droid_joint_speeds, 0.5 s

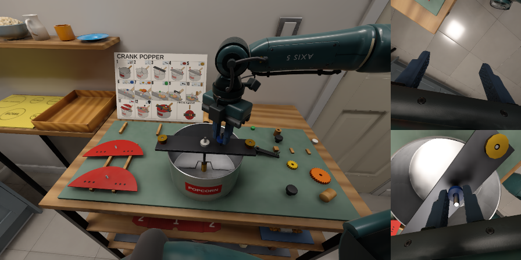R joints 115 43 -108 112 -73 83 122, 413 -163 1009, -1 0 -100, -84 -55 1, 23. L joints 138 77 -126 117 -76 95 -48, 364 360 1032, 0 -1 -100, -100 -8 0, 78. Torso joints 376. Base. Head -13 41. Camera 112 -19 1313, 74 -17 -65, -23 -97 0

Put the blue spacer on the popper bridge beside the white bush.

[-0.06, 0.00, -0.03, 0.02, -0.07, -0.06, 0.02, 0.66, 0.00, 0.00, 0.00, 0.00, 0.00, 0.00, 0.00, 0.29, 0.000, 0.000, 0.000, 0.000, 0.00, 0.00]
